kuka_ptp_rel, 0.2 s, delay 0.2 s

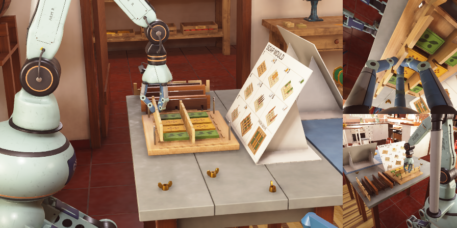R joints -3 1 129 -2 41 4, 320 11 87, -2 -1 -100, 100 1 -2, 3, tips 0 -13 146, 6 5 144, -6 5 144. Torso joints 159. Base. Camera 209 -1676 622, 9 95 -31, 99 -10 -3

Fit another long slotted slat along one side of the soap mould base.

PTP_REL {A1 -0.08, A2 0.12, A3 -0.10, A4 -0.62, A5 -0.27, A6 0.57}
GRIP(5.8)
